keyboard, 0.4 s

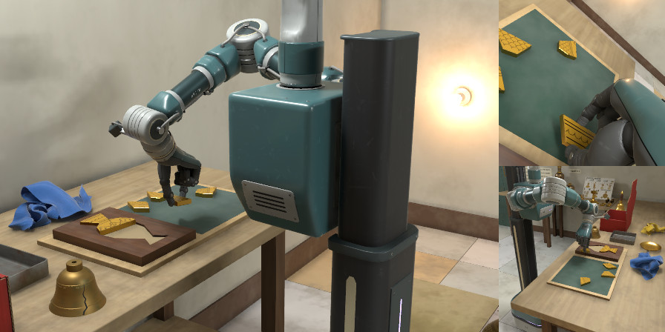R -166 491 1398, 1 100 4, 53 -4 85, 14, tips 15 27 124, 16 67 125, 7 45 63, -10 43 56, -22 42 51. Base. Camera 571, 0 29 96, 100 1 0

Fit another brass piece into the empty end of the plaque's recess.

> a13 r1 s48 e34 l1 x14
